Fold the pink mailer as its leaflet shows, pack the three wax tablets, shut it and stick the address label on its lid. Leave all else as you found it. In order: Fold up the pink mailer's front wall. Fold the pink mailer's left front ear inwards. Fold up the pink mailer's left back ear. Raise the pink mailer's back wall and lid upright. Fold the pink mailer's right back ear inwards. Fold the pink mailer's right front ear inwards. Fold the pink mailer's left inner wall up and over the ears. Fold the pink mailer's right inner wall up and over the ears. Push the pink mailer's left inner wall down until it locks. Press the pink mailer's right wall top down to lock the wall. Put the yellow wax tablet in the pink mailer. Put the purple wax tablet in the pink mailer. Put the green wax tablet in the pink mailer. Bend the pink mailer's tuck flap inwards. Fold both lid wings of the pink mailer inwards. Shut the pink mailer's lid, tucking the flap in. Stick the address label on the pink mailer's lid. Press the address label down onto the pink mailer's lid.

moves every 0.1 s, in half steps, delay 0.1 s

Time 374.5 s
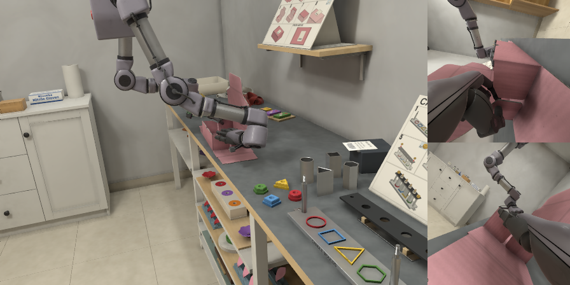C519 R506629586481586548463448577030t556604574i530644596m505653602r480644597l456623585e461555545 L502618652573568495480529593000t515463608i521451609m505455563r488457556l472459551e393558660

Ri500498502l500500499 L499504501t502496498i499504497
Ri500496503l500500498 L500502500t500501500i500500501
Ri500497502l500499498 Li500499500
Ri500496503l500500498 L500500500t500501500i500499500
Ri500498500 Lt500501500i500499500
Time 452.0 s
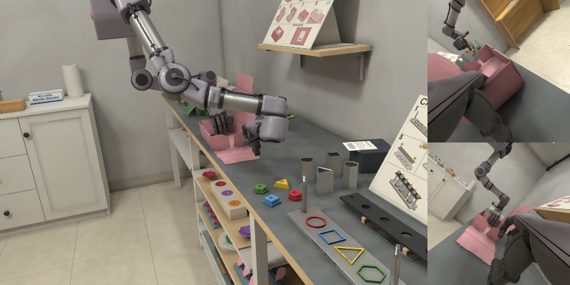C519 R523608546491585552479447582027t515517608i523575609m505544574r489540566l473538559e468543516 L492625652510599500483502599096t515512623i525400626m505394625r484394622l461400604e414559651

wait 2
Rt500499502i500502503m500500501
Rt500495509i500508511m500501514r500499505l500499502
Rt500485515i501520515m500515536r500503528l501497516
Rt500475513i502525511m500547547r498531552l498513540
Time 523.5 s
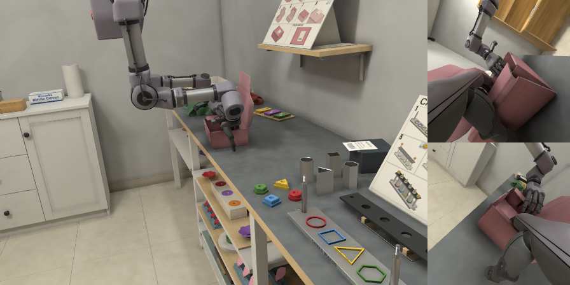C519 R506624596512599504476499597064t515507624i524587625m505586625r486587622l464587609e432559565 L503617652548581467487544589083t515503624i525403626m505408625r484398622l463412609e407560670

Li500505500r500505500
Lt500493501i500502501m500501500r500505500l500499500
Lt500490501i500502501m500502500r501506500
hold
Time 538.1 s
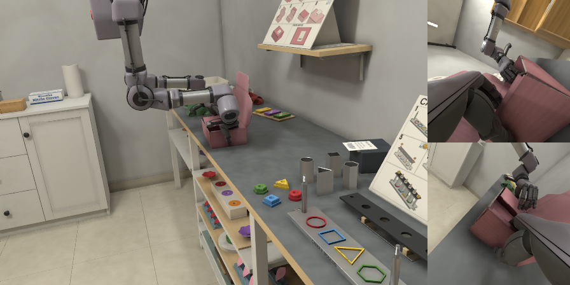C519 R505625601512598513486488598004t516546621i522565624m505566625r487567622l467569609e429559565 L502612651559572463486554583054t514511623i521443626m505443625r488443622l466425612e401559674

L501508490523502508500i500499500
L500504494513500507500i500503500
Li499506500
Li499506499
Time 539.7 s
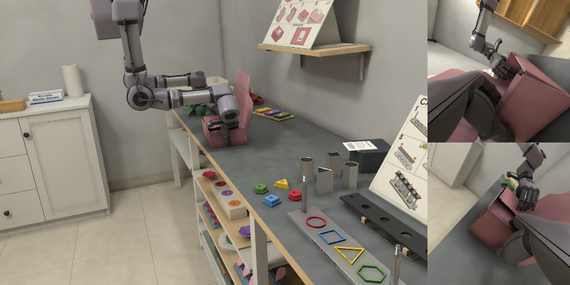C519 R505625601512598513486489598004t516546621i522564624m505565625r488566622l467569609e429559564 L503613651554580473484541590045t514503624i521444625m505443625r488443622l466425612e401559667

Li500504499
Rt505524487l499499500 Li500501500
Rt505524486l499499500 Li500497500
Rl499499500
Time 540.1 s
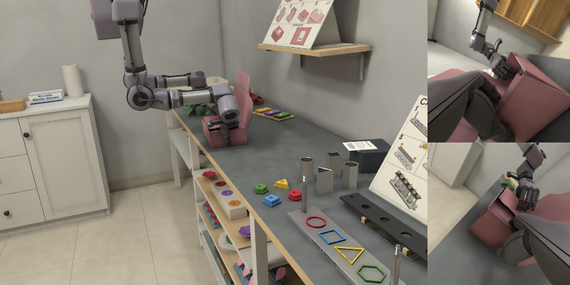C519 R505625601512598513486489598004t516546621i522564624m505565625r488566622l467569609e429559564 L503613651554580473484541590044t514503624i521446625m505443625r488443622l466425612e401560666

Rl499499500 Li500497500
Rl499499500 Li500496500
Rl499499500 L500500494
Rl499499500 L499500499500500500500
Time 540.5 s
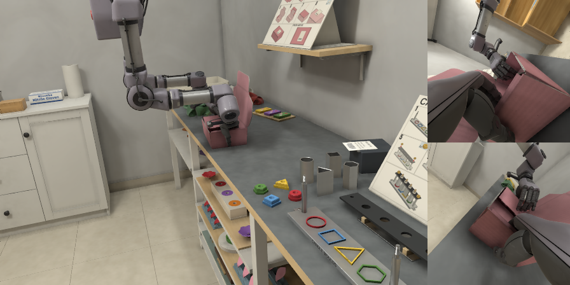C519 R505625601512598513486489598004t516546621i522564624m505565625r488566622l467569609e429559564 L503613651554580473484541590046t514503624i521442625m505443625r488443622l466425612e401560666

Rl499499500 L497502500503500503500i500501500
Rl498499500 L497506500506500503500i500503500
Rl498499500 L499508501508502503500i499506499
Rt505525486l498499500 L499508501510502504500i499506499
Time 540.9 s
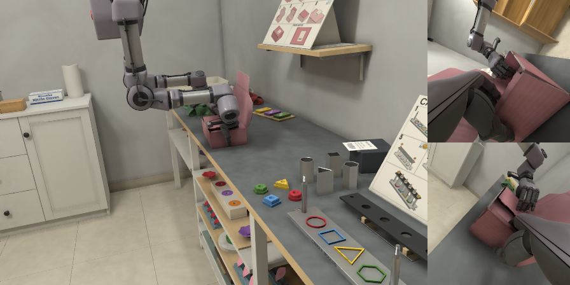C519 R505625601512598513486489598003t516546621i522564624m505565625r488566622l467569609e429559564 L502614652553582477484536592042t515500624i521442625m505443625r488443622l466424612e402560665

Rl498499500 L500508500510500504500i499506499
Rl498499500 L500508500511500506500
Rl498499500 L499508501511500506500i500502500
Rl498499500 L499508504510500504500
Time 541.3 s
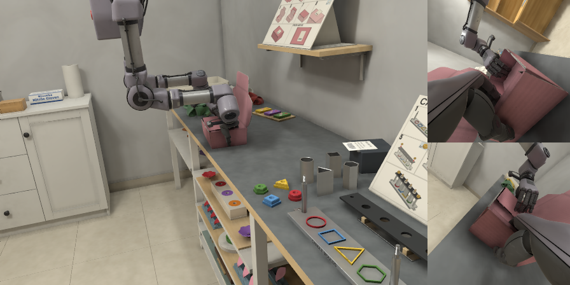C519 R505625601512598513486488598003t516546621i522565624m505565625r487567622l467569609e429559564 L502615652550585482484529594038t516498624i521446625m505443625r488443622l466424612e402560663

Rl498499500 L499508504510500504500
Rl498499500 L499508504510500504500t502494500i500496500
Rl498499500 L499508504510500504500t502492499i501494500
Rl498499500 L499510504510500504500t502489499l500498500
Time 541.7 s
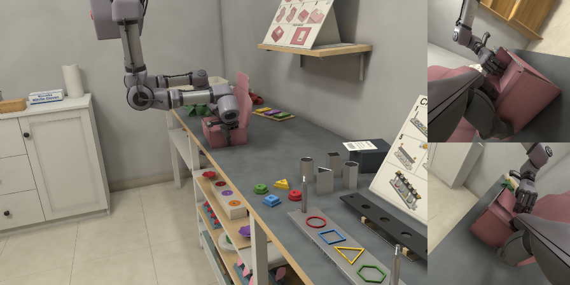C519 R505625601512598513486488598003t516547621i522565624m505565625r487567622l467569609e429559565 L502617653547587489483521596035t517493624i521443625m505443625r488443622l466424612e404560659

Rl498499500 L500506503508500503500t502489498i501494500
Rl498499500 L500504503t502489498i500498500l500499500
Rl498499500 Li500501501l500501500
Rl498499500
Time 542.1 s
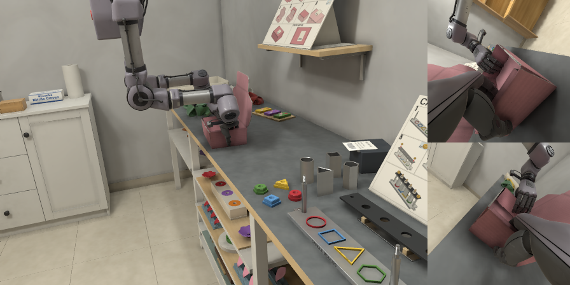C519 R505625601512598513486488598003t516547621i522565624m505565625r487567622l467570609e429559565 L502618654546588493483517597032t517487623i522438625m505442625r488443622l466422612e404560658

Rl498499500
Rl498499500 Li500505499l501503500
Rl498499500 L499500499i499507497m500501500l501504500
Rl498499500 L497504500503500503500i499509497l501504500
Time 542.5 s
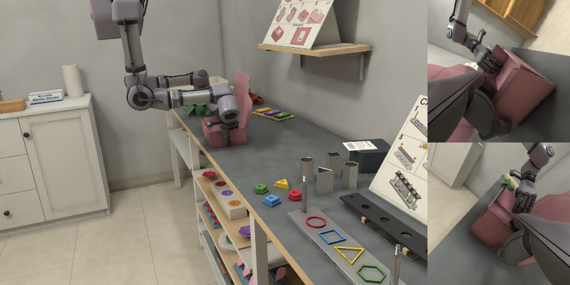C519 R505625601512598513486488598003t516547621i522565624m505565625r487567622l467570609e429559565 L502618654546588493483517597030t518487623i521441626m505443625r488443622l466425612e404560658

Rr500496499l498499500 L496506501504500504500i499509496l501504500
Rm500489496l498499500 L499508501506500503500l501504500
Rl498499500 L499508504506500503500i500503499
Ri500492498l498499500 L497508506
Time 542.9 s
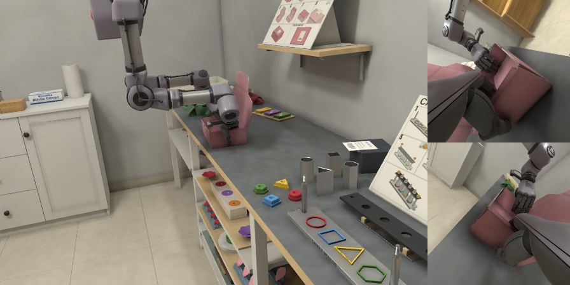C519 R505625601512598513485488598003t516547621i522565624m505565625r487567622l467570609e429559565 L501620655544590496483513598024t518485622i521448623m505443625r488443622l467431612e405560657

Rt505525485l498499500 L497508508504500501500
Rl498499500 L496510510t501495499i501494502l500501499
Rl498499500 L499508510t501493498i501490503
Rl498499500 L499506510501500501500t502491497i501488503l500502499
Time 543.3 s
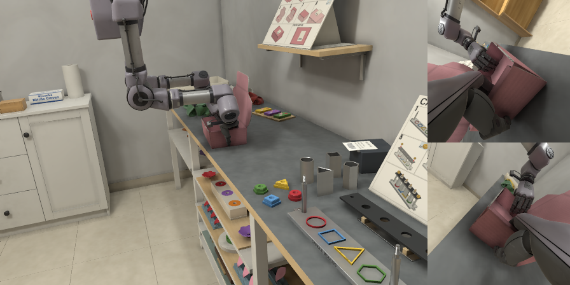C519 R505625601512598514486488598003t516547621i522565625m505566625r487567622l467570609e429559565 L501621657543590498483511598021t519480622i521444625m505443625r488443622l468432611e405560657

Rl498499500 L499504510503500500500i501491502l501504499
Rl498499500 L499504510503500500500t502492497i500501500l501505499
Rt505524486m500488495l498499500 L497504508t501491496i499506499l501505499
Rl498499500 L499502507t501491495i499508498m500502499
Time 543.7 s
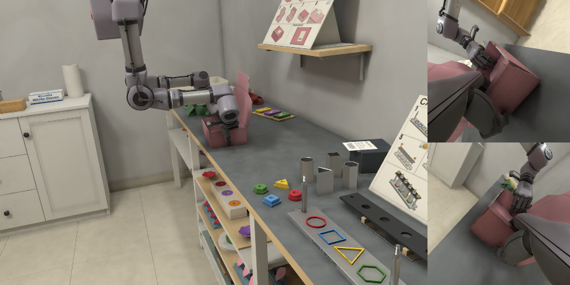C519 R505625601512598514486488598003t516547620i522565625m505566625r487567622l467570609e429559565 L501622659543590499483509598017t521471619i522437627m505442626r488443622l469437610e405560659

Rl498499500 L499502507t501491495
Rl498499500 Lt501491494m500503499
Rl498499500 Lt501491494
Rl498499500 Lt501491494
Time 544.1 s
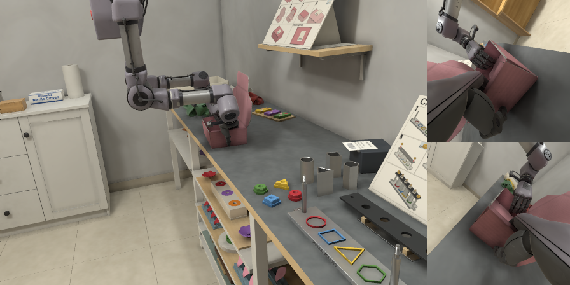C519 R505625601512598514486488598003t516547620i522565625m505566625r487567622l467570609e429559565 L500622660543590499483509598007t521465614i521443625m505443625r488442622l469439610e405560660

Rl498499500 Lr500501499
Rl498499500 Lt498503506i500502500m500499500r500501500l501504500
Rl498499500 L499502501t494513512i500504500l501507500
Rl498499500 L499502504i500505500
Rl498499500 L499502507t496504505i500501499m500501499l501503499
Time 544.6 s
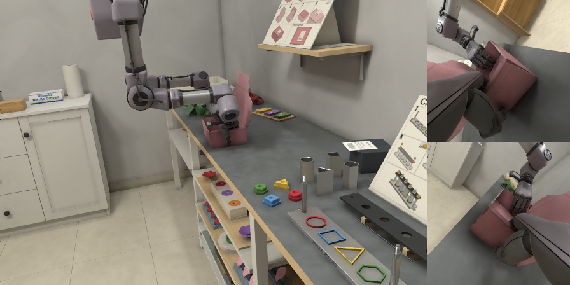C519 R505625601512598514486488598003t516547620i522565625m505566625r487567622l467570609e429559565 L500622660543590499483509598010t519468619i521444625m505442625r488442622l470441610e405560660

Rl498499500 L499502507t500486498i499507497m500504499r500503499l501505499
Ri500490497r500495499l498498500 Lt502473491i499512494m500507497r500504498
Rr500495499l498498500 L499502504t503471489i499516493m500508497r500505498
Rr500495499l498498500 Ll501505499
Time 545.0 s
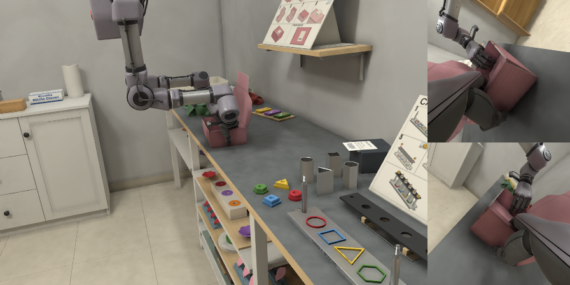C519 R505625602512598514486488598003t516548620i522566625m505566625r487568622l467570609e429559565 L500623660543590499483509598005t516466622i521446625m505445625r488444622l470443610e405560660

Rl498498500 Lt503476490i499517493m500509496l501506498
Rl498498500 Lm500510496
Rm500487494l498498500 Lt503475489i499518492
Rl498498500 Ll500505499
Rl498498500
Rl498498500
Rl498498500
Rl498498500 L499502504501498496500
Rl498498500 L496502504503498486500
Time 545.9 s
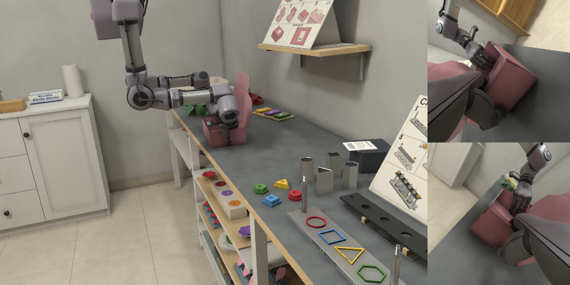C519 R505625602512598514485488598003t516548620i522566625m505567625r487568623l467570609e429559565 L500623660543590499483509598004t515465622i521447625m505446625r488444621l470444610e405560660

Rl498498500 L494502503504498476500
Rl498498500 L494502503504498470500
Rl498498500 L496502501504496467500
Rl498498500 L497502503506496469500
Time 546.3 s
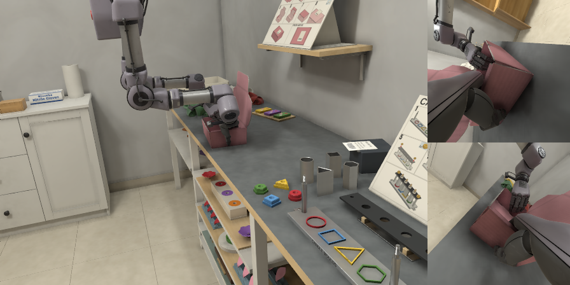C519 R505625602512598514485488598003t516548620i522566625m505567625r487568623l467570609e429559565 L500623660557582502484509598004t515465622i521447625m505446625r488444621l470444610e400559660

Rl498498500 L497504503504496473500
Rl498498500 L500508503t504474489m500510495l500506498
Rl498498500 L500514503
Rl498498500 L500518503
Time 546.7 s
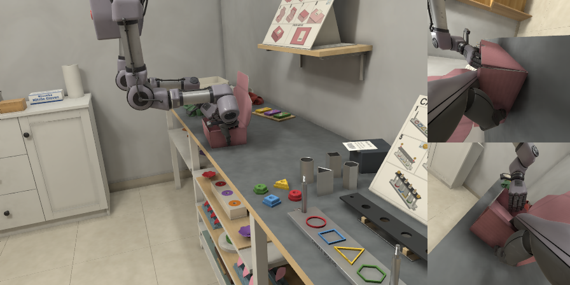C519 R505625602512598514485488598003t516548620i522566625m505567625r487568623l467570609e429559565 L500623660567574505483509598004t515465623i521448625m505446625r488444621l470444610e394558660

Rl498498500 L500524503501500493500t503474489i499517493l501504499
Rl498499500 L499528504503500492500
Rl498499500 L499530504503500489500
Rl498498500 L499530504
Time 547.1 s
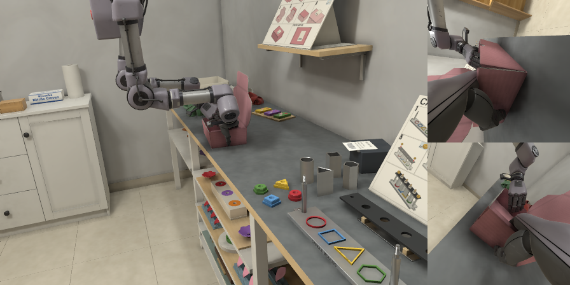C519 R505625602512598514485488598003t516548620i522566625m505567625r487568623l467570609e429559565 L500623660567574506483508598003t514465622i521447625m505446625r488444621l470443610e395558659

Rl498498500
Rl498498500 L499528504501502490500
Rl498498500
Rl498498500
Rl498498500 Lt503483494i499511495m500506497r500502499l500503499
Rl498499500 L500530506503502489500t501496499i500503499m500502499r500501500l500501500
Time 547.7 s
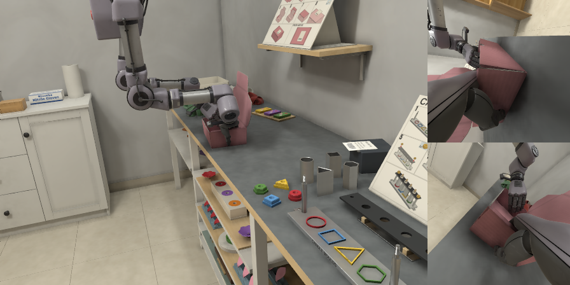C519 R505625602512598514485488598003t516548620i522566625m505567625r487568623l467570609e429559565 L500623660567574506482508598003t513465622i521447625m505446625r488444621l470443610e394558659

Rl498499500 L499530507506502489500t500501500i500499500m500499500r500499500l500499500
Rl498498500 L497530508507502490500
Rm500486494l498498500 L497530508507504490500t500501500r500499500l500499500
Rl498498500 L497530508507504490500t500501500i500500499m500500499r500499500l500499500
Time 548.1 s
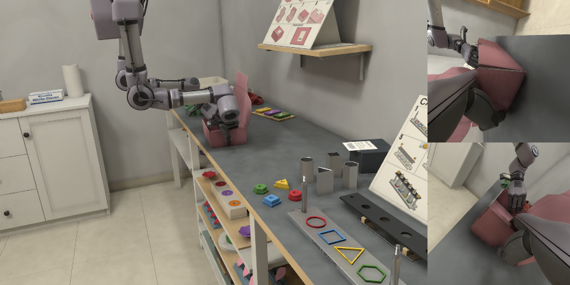C519 R505625602512598514485488598003t516548620i522566625m505567625r487568623l467571609e429559565 L500624660567574508481506598007t513466622i521445626m505443626r488442622l470442610e394558658

Rr500494498l498498500 L497532511507504490500t500504500i500497500m500497500r500496500l500498500
Rl498498500 Lt501507501i501491499m500491499r500495499l498492499
Rl498498500 Li501489499m500490499r499493500
Rr500495499l498498500 Lt501503501i501489499m500494499r500496500l499495499
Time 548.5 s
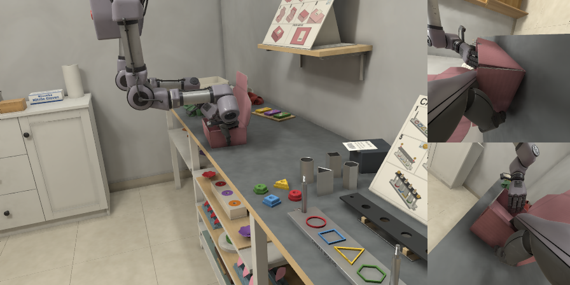C519 R505625602512598514485488598003t516548620i522566625m505567625r487568622l467570609e429559565 L500624661566574510481504598014t513469623i521442625m505440626r488439622l469439610e395558657

Rr500495499l498498500 L497530506t501500501i501490500m500499500
Rr500495499l498498500 Lt501498501i501492502
Rl498498500
Rl498498500
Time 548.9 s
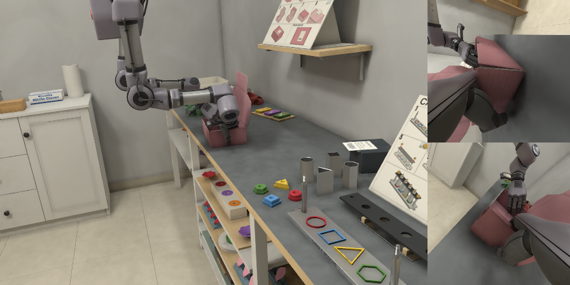C519 R505625602512598514485488598003t516548620i522566625m505567625r487568622l467570609e429559565 L500624661565575512480502598023t515472624i522434623m505434625r488435622l468434609e395558656

Rl498498500 L499528504t500503500i501491502m500497500r500496500l499497500
Rl498498500 L499520504501508490500i501490502
Rl498498500 L499512501499506493500i501489502
Rl498499500 L500502500497506494500
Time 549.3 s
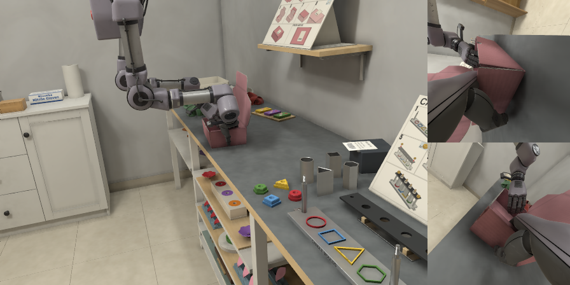C519 R505625602512598514485488598003t516548620i522566625m505567625r487568622l467570609e429559565 L500624661565575512480502598026t515474624i522433624m505432625r487432622l467431609e395558656

Rl498499500 L500494500496508496500i501491502
Rr500495499l498499500 L501490501494506497500
Rr500495499l498499500 L501488501i500504500
Ri500490497m500487495r500496499l500498500 L501492499i499507499
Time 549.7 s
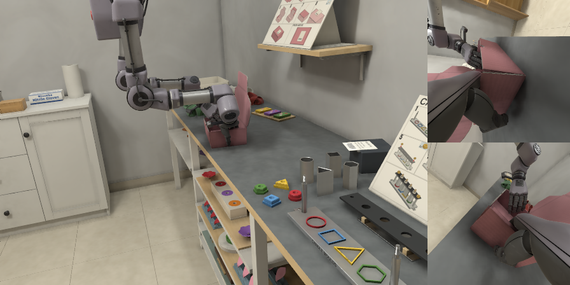C519 R505625601512598514486488598003t517548620i522567625m505566625r487567622l467570609e429559565 L500622661565575508482505598032t515474624i523423626m505432625r487431622l467431609e395559658

Li499507499
Ri500488496
Li500502500
Rt503522486l500498500
hold
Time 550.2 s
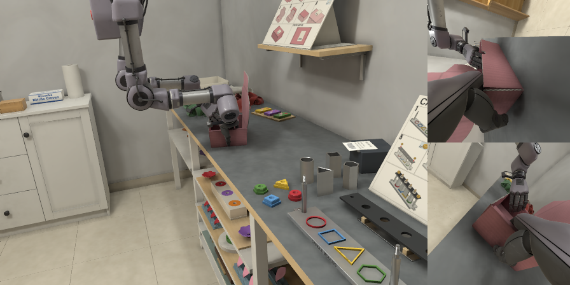C519 R505625601512598513486488598003t518549620i522567625m505565624r488565622l468567609e429559565 L500621661566575507483505598028t515474624i522431625m505432625r487431622l467431609e394559658

hold
Rt502521488i500489497r500499500l500499500 L500502500499502501500t500498500i500503500m500502500r500502500l500502500
R500500500t502518490i500490498m500489496l500499500 L500502500500504503500t500496500i499505500m500504500r500505500l501505500
Rt502516491i500491498m500490496 L500500500500504503500t500496500i499505500
Rt501515492i500492498l500499500 L501500499499504501500t500496500i499506500m500504500r500505500l501505500
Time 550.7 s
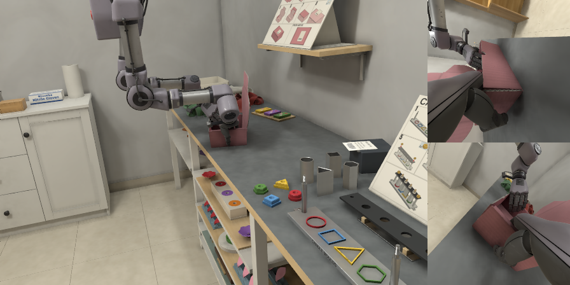C519 R505625601512598513486488598003t517548620i522568625m505566625r488565622l468566609e429559565 L500622661565575506485505599023t515472624i522435626m505434625r488434622l468434609e395559659

R500500500t501514493i500492498 L501500499497504503500t500496500i499506500m500504500r500505500l500499500
Ri500493498m500491496l500499500 L501500501499504504500t500496500i499506500m500504500r500505500
Rt501513493i500493498 L501500501499504504500t500496500i499506500m500504500r500499500
Ri500493498l500499500 Lt500496500i500503499m500504500r500499500
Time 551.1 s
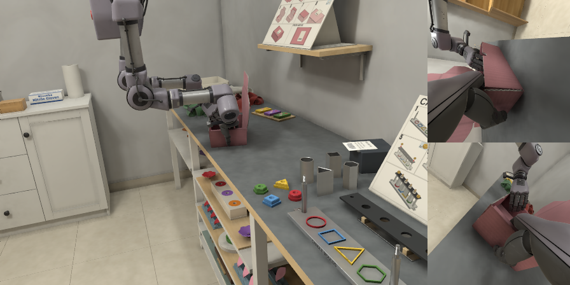C519 R505624602512598513486488598003t517548620i522568625m505566625r488565622l468565609e429559565 L500621661564577503488506599012t515467624i521442626m505439625r488438622l468434609e397559660

Rt501512494i500493499 L500502500499504501500t500496500i500501499m500505500
R500498497t500512494i500493499r499500500 L499502499499504501500t500496500m500499500
R501498496500498500500i500493498l500499500 L497500497t500498500
R501500493 L492500492500498503500t501494498i500505499m500503499r500502499
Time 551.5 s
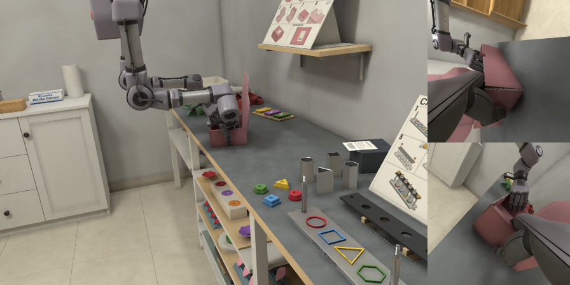C519 R505624601512598513486488598004t517548620i522568625m505565624r488565622l468565609e429559565 L500621660563578501490507599008t515464625i521442625m505440626r488437622l468433609e397559661

R501500490500496500500t499511495i500495499m500493498r500496499 L484502487499496501500t502488495i499509497m500507498r500503499l500501500
R503500486501496499500t500512494i500495499m500492497r500497499l499500500 L482502484500494500500t502482493i499512496r500503499
R503500483501494499500 L479500482500492500500t502482493
R503500480500494500500 L477500477500492500500i499511496m500506498l500501500
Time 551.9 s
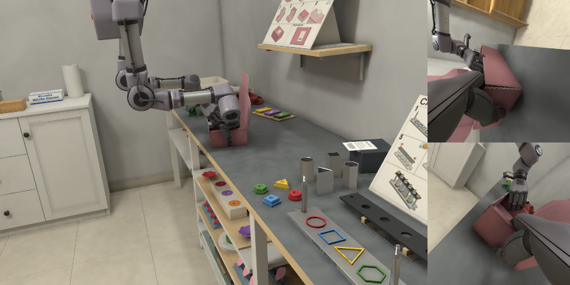C519 R505624599512598514483488598004t517548620i522567625m505566625r488565622l468565609e430559563 L497622658562578503487507599005t515462624i521443625m505441625r488439621l468434609e395559658

R504500482500494500500 L477500477500494500500
R504500484501494501500 L476500479500494500500l500501500
R503500486 L479500482500494500500m500506497r500502500
R503500489500498500500 L482500484500494500500
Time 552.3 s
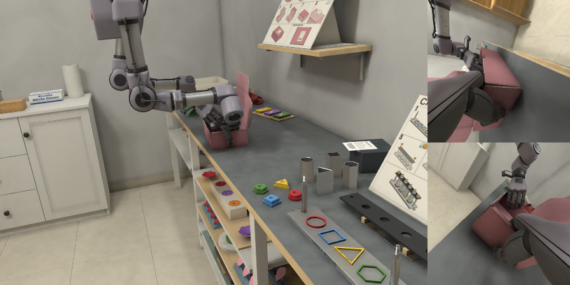C519 R506624595511598515478488597004t516547621i522567625m505566625r488566622l468566609e432560558 L492622653562578506481507598005t515462624i521443625m505441626r488439621l468435609e389556650

R501500493 L489500492
R501500496500500500500 L494500494500498500500
R501500499500500500500 L497500497
hold
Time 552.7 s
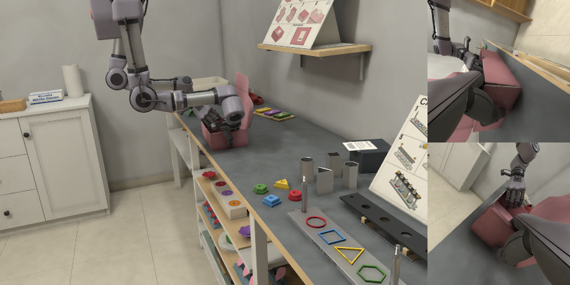C519 R506624594511598515477488596004t516547621i522567625m505566625r488566622l468567610e433560558 L490622651562578507479507598005t515462624i521443625m505441625r488440622l468435609e387556647

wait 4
R501498501
hold
hold
hold
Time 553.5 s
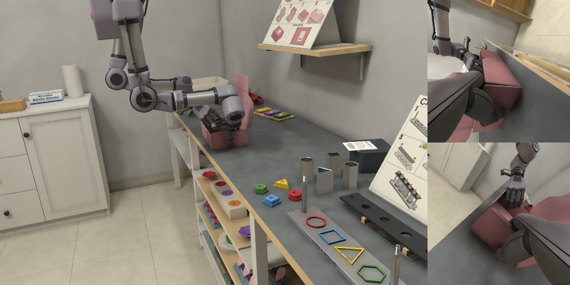C519 R506624594511598515476488596005t516546621i522566624m505566625r488566622l468567610e433560558 L490622651562578507479507598005t515462624i521443625m505441625r488440621l468435609e387555647

Rt500506497i500498499m500496498r500499500l500499500 Lt501492497i500506498m500503499
Rt500501500i500500501m500499500r500499500l500500501 Lt500499500i500501500m500501500r500500501
Rt500499500i500501500m500501500r500501500l500501500 Lt500501500i500499500m500499500r500499500l500499500
Ri500501500
Rt500499500m500501500r500501500l500502499 Lt500501500i500499500m500499500r500498499l500498500
Ri500502500m500501500r500502500 Li500499500m500499500r500498500l500498500
Rt500497500i500504500m500504500r500504500l499504500 Lt500505500i501495500m500495500r500495500l499495500
Rt500496500m500504500l499503500 Lt500509500i501490499m500492500r499492500l498492500
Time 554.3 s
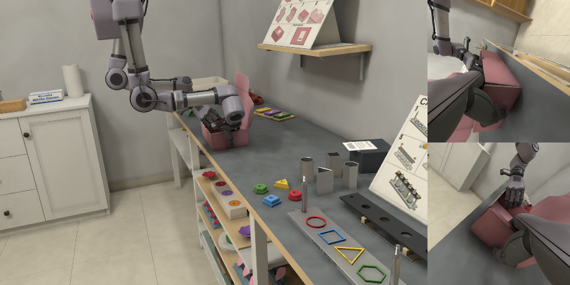C519 R506624594511598515477488597009t516544621i522568625m505568625r487568623l467569609e433560558 L490622651562578507479507598009t515464624i522441626m505440626r488438621l468434609e387555647

Ri500502500r500502500l500501500 Lt500509500
Rt499490502m500501500r500499499l500498500 Li501495500r500496500l499497500
Rt499488503m500498500r500498499 Lt500503500r500500501l500501500
Rt499488502i500499500 Lr500501500
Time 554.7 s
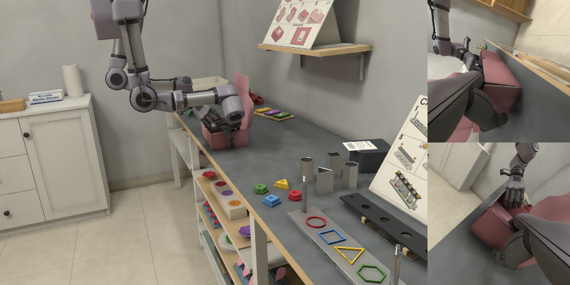C519 R506624594511598515477488597017t516539622i523571625m505572625r487571622l467571609e433560558 L490622651562578507479507598026t515473624i522431625m505432626r487431621l466426609e387555647

Rt500492501m500497500r500499500 Ll501503500
Rt500495501i500498501
R504498504501502487500i500498501 L507498501497502514500l501503500
R507494510503506466500 L517498503489502542500
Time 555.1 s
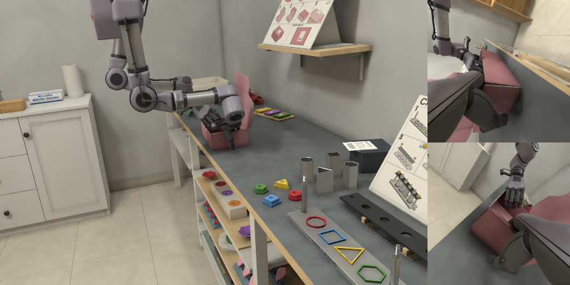C519 R506624594511598515477488597027t515527624i523570625m505569625r487569622l467570609e433560558 L490622651562578507479507598027t515474624i522431625m505432626r487432621l467429609e387555647

R508492514506508452500 L525496506486504562500
R510492513507508445500 L527498507486504571500
R508494508509508443500 L521498507489504557500
R506496506509506443500 L510498504493502530500
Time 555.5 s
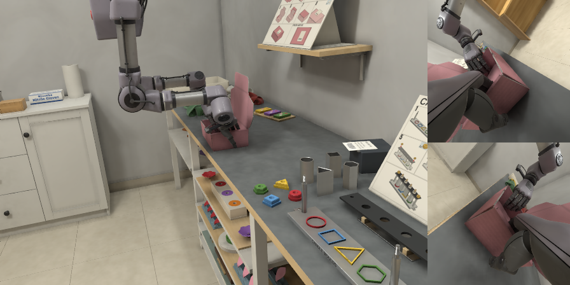C519 R509622597541590517479491597028t515526625i522569626m505568625r487569622l467570609e421559559 L493622652528596498479508597027t515474624i522431625m505432626r487432621l467431609e404559651

R501498504506504455500
R500500500503502477500
hold
hold
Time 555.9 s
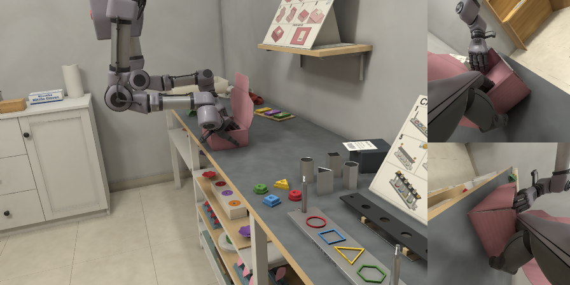C519 R511621598566573519479493598028t515526625i522569626m505568625r487569622l467570609e412557558 L493622652515599494479509597027t515474624i522431625m505432626r487432621l467431609e411559653

hold
hold
R499510501503500500500t500503500i500497500m500499500r500498500l500498500
R500518503t500502499i500498499m500499500r500496500l501496500
